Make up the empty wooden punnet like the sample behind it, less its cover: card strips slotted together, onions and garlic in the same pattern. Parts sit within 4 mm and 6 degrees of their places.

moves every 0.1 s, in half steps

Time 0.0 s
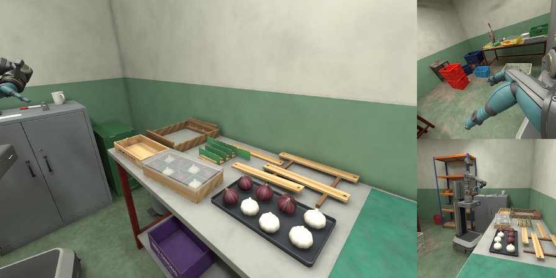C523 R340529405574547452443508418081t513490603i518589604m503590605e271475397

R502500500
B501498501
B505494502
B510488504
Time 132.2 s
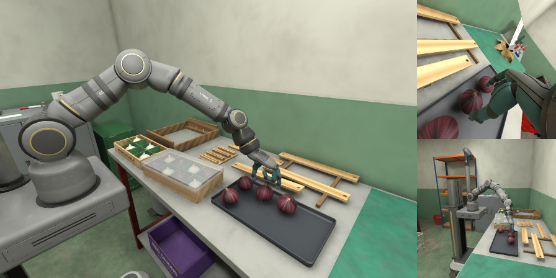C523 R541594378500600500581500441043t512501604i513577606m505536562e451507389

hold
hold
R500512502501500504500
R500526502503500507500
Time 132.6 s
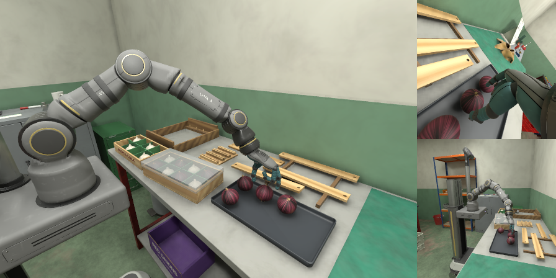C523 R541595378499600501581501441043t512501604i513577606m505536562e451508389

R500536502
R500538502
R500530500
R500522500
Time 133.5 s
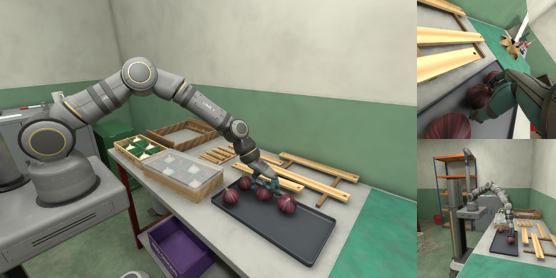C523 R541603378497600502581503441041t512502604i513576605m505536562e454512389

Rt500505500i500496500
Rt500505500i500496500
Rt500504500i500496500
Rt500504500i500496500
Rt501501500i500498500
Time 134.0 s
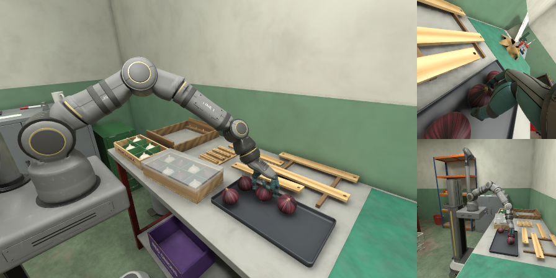C523 R541603378497600502581503441034t512507604i513572605m505536562e454512389

Rt500506500i500493500m500500499
Rt501511499i501488499m500500497
Rt501513499i501487499
R500498500t501515499i501485499m500500497
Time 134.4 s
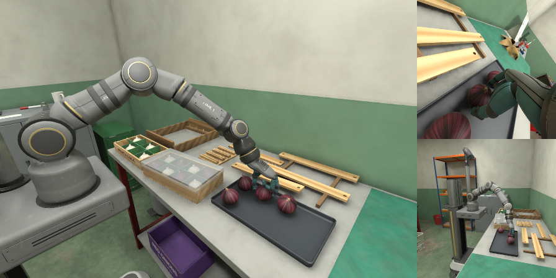C523 R541603378497600502581503441032t513508604i513570605m505536560e454512389

R500486500m500500497
R500468500
R500444502m500500497
R495428507
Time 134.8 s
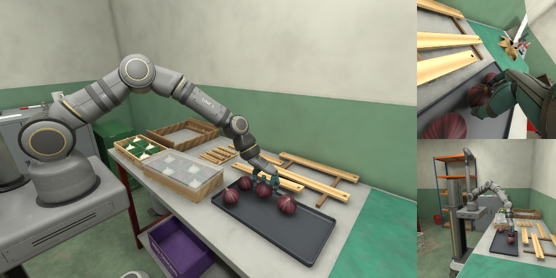C523 R541598378497600502581503441032t513508605i513570606m505536556e452510389

R480420533500496500500
R464424561500494502500t500515498m500500498
R447442587500490502500e446452518
R437464599500490500500e445462524
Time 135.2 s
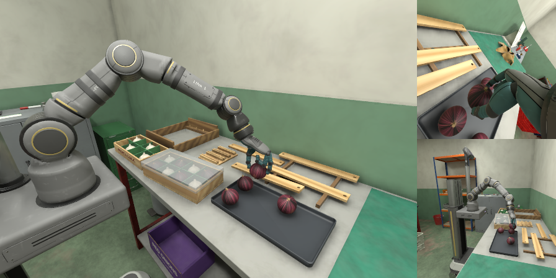C523 R537586385497600502582503443032t513509605i513570606m505537554e445501390

R428482604500488500500i501485498m500501499
R424492605500488500500
R420496604500488502500
R418496602500488502500
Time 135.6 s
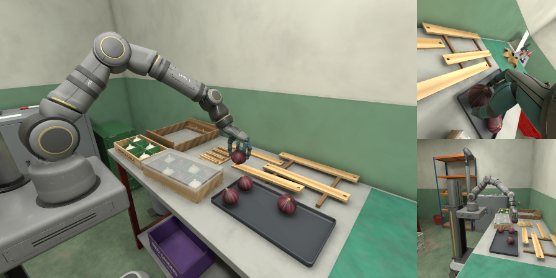C523 R524583404497600501586503449032t512508604i513570606m505537553e435496396

R417496598500488502500
R415496596500488500500
R412496593500488500500
R408496592502488500500
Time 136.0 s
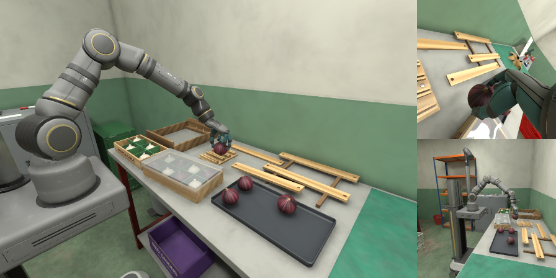C523 R507582424497600501590503457032t512508604i513570606m505537553e425493400

R407496588502490502500
R405496586500490502500
R403496583500488502500
R400496581500488500500
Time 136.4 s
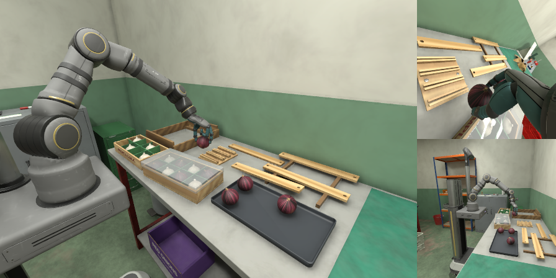C523 R490581440497600501593503463032t512508604i513570605m505537553e416492403

R398496577500488500500
R395496574500488500500
R393496572500488502500
R391496569500490502500
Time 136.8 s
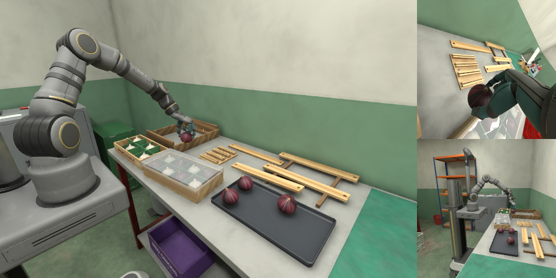C523 R473581452497600500595503469032t512508604i513570605m505537553e408492404

R392496565500490502500
R388496563500488500500
R387494561502488500500
R385496556502488500500
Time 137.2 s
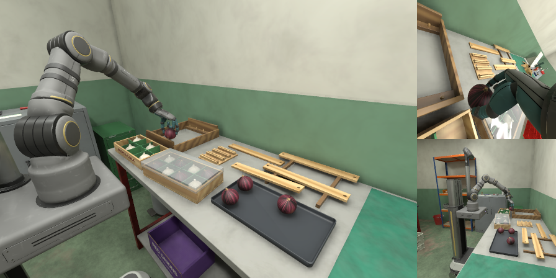C523 R451580466497600500597503477032t512508604i513570605m505537553e401493406

R386496554500488502500
R384496550500488502500
R381496547500488502500
R379494543500488500500
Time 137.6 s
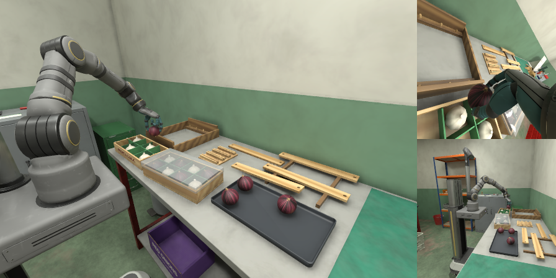C523 R430580475496600500599504484032t512508604i513570605m505537553e394495408

R378494539500488500500
R378496537500488500500
R377498533502488502500
R377500531500488502500
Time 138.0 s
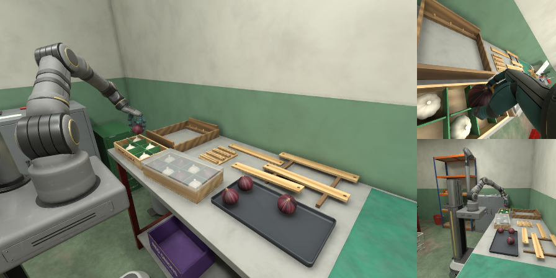C523 R407579482497600500600503492032t512508604i513570605m505537553e386500410

R387506524500490500500
R399518520500490500500
R431534511
R463546506
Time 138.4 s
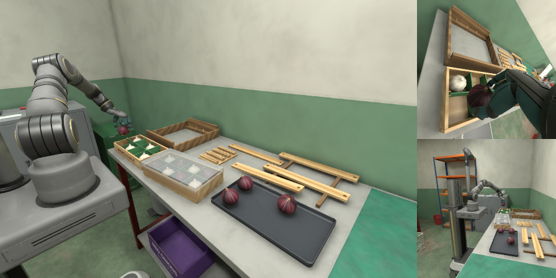C523 R390581486497600499600503497032t512508604i513570605m505537553e380506412

R488544502
R496534499
R500518500
R502506498
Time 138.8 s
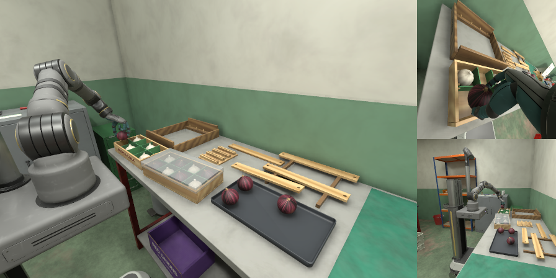C523 R386589487497600500600503498032t512508604i513570605m505537553e378510414

hold
hold
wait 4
R504498499
hold
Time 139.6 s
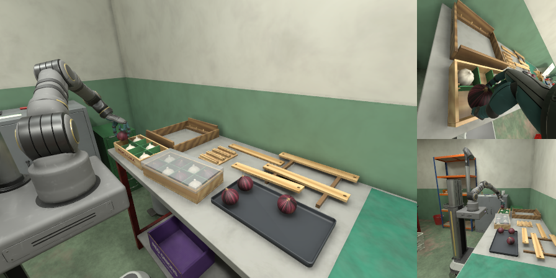C523 R387589487496600500600504498032t512508604i513570605m505537553e378510414

hold
hold
R502510498502498502500t502513499i501487499
R505522497504498503500t501511499i500490499
R505532497t501509499i500492499
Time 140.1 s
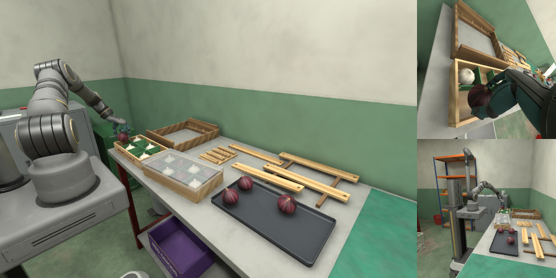C523 R387591486496600500600504499033t513508604i513570605m505537553e378510414

R504536499502500502500t500508500i500493500
R502538498t500507500
R502538498t500506500i501493500m500500501
R502532498i501494500m500500502
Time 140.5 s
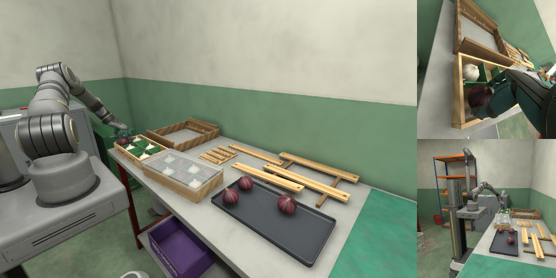C523 R387598486495600501600505499033t513508605i512570606m505537553e378512415

R502526500t500506500
R502520500m500500502
R502514498t500505500
R502508498i500495500
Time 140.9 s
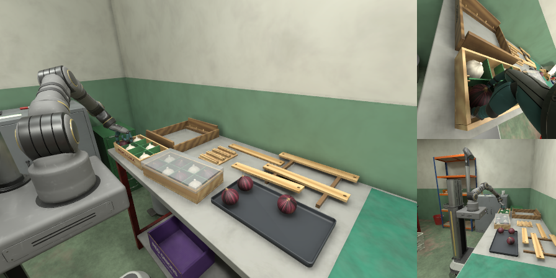C523 R387602486495600501600505499033t513508605i513570606m505537555e378515416

Rt500504500i500496500
Rt500501500i500499500
Rt500499500i500501500
Rt500499500i500501500
Rt500498500i500502500
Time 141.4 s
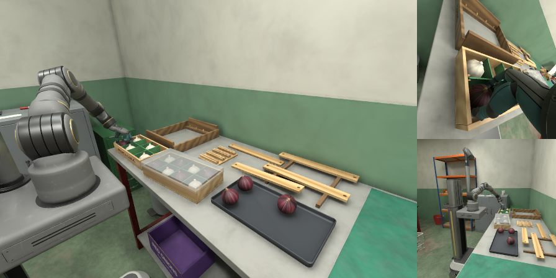C523 R387603486495600501600505499035t513506605i513571606m505537556e378515416

hold
Ri500502500
hold
R500498500
R500496500i500502500
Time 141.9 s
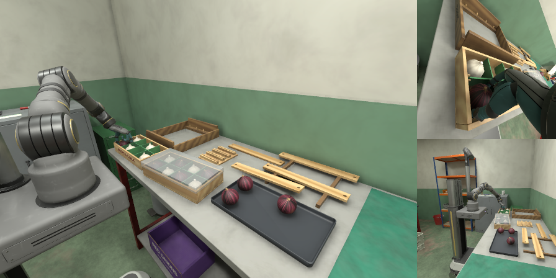C523 R387603486495600501600505499038t512505605i513573606m505537556e378515416

R500494500
R502490500i501502500
R502488498i501501500
R502484498
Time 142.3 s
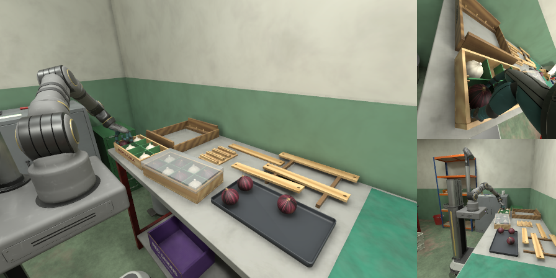C523 R387601486495600501600505499038t513505605i513574606m505537556e378514416

R502478498
R502470498i500499500m500499502
R502462500m500499504
R502464500i499500500m500500505
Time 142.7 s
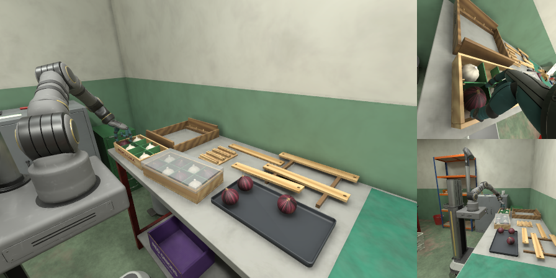C523 R387596486495600501600505499038t513505605i513574606m505536559e378512415

R500470500m500500504
hold
R502492498
Rm500500501
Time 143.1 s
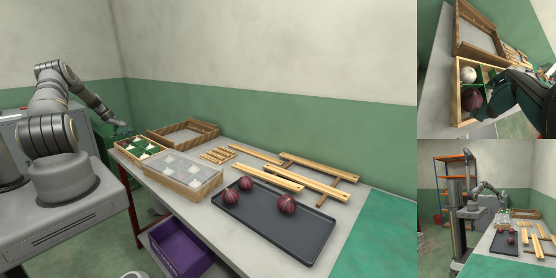C523 R387593486495600501600505499038t513505605i512575606m505537562e378510414

hold
hold
R500482500t500497500i500503500
R506464501
R533452509502496500500
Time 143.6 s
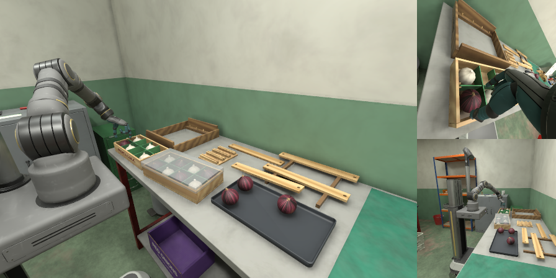C523 R387590486495600501600505499041t512503605i512577606m505537562e379509414

R568454519500492500500
R599466528500488500500
R615480531498484502500
R623490528498484502500
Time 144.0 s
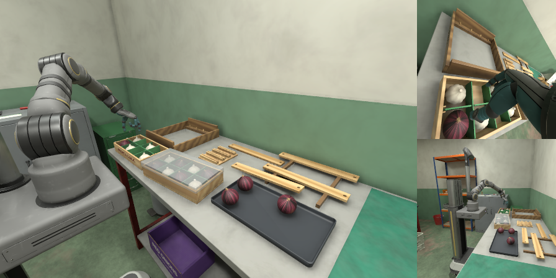C523 R402584491494600501600506505042t512502605i512577606m505537562e385505414

R628496525500484502500
R629498519500484502500
R628500513500482502500
R629502505500482502500
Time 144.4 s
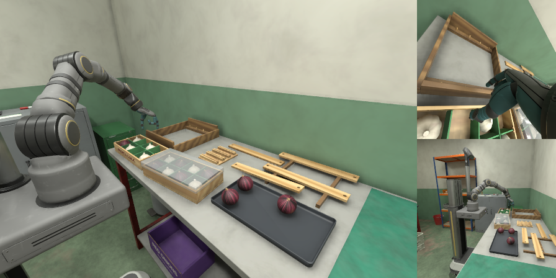C523 R424583495493600499599507515042t512502605i512577606m505537562e395505416

R628502499500482502500
R629502493499482504500
R628500488499482504500
R627500482499482504500
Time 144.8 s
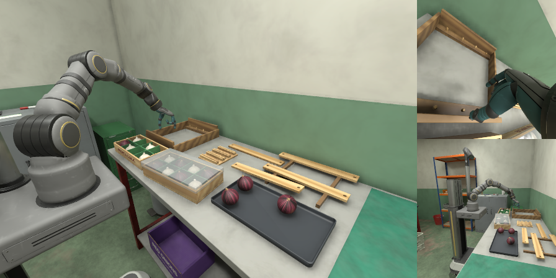C523 R444584494491600497596509525042t512502605i512577606m505537562e407505416

R626502474500482502500
R625502468500482502500
R622502459499482504500
R619500453499482504500
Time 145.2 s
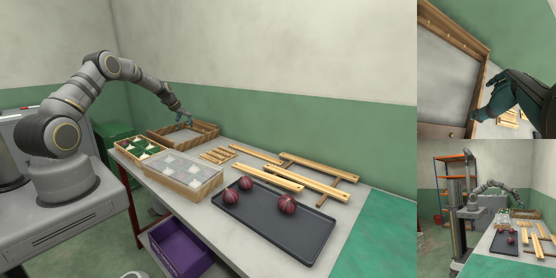C523 R469585488489599495592512537042t512502605i512577606m505537562e419505413

R616502446499482504500
R613502439500482502500
R610502433500482502500
R605502426500480502500
